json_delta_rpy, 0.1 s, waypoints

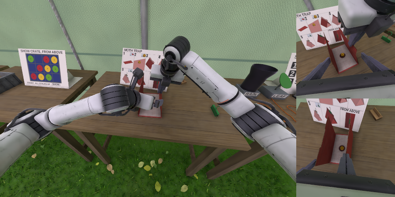R 583 -13 173, 42 12 -90, 0 -99 -13, 1. L 522 45 169, 75 -25 -62, -32 -95 0, 128. Base. Head 6 41. Camera 153 9 493, 75 8 -66, 10 -99 0

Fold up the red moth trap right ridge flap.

{"right": {"position": {"x": 0.9, "y": 1.9, "z": -3.1}, "rotation": {"roll": -1.5, "pitch": 0.0, "yaw": -0.5}, "grip": 0.00}, "left": {"position": {"x": 1.4, "y": -0.4, "z": -0.9}, "rotation": {"roll": -0.1, "pitch": 0.1, "yaw": -0.2}}, "base": {"forward": 0.2, "left": 0.0, "turn_left": 0.0}, "head": {"pan": -0.6, "tilt": -0.1}}
